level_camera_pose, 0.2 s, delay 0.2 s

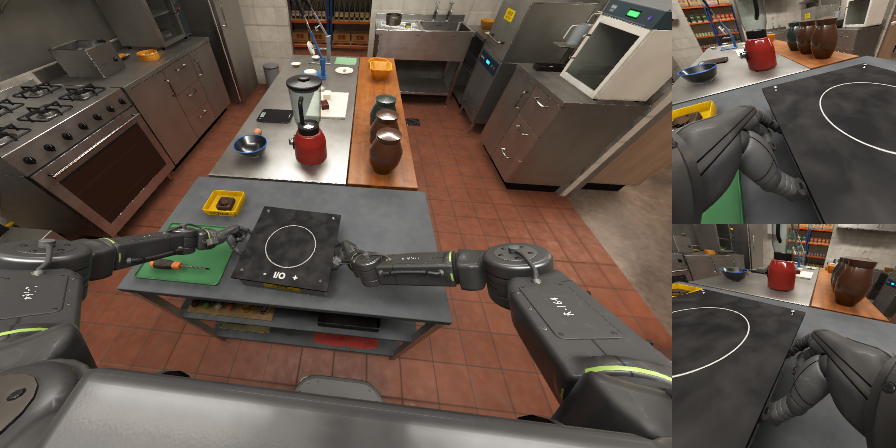R -5 655 381, -56 82 11, 15 -3 99, 52, tips 15 -7 103, 13 80 106, 5 36 62, -8 34 56, -17 33 50. L -304 655 430, 55 83 -8, -17 1 -99, 53, tips 15 7 103, 13 -81 106, 5 -36 62, -8 -34 56, -18 -33 50. Base. Head 6 52. Camera 722, 0 78 62, 100 0 0
R499664345444582511515497599052t500500500i500500500m500500500r500500500l500500500 L424664358555583492483501401053t500500500i500500500m500500500r500500500l500500500 B500500500 E500500

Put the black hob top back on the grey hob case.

R499664345444582509513497599051t502500500i507497501m500500499 L424664357556583490481502402051t501500500i506503501m500500501r501500500
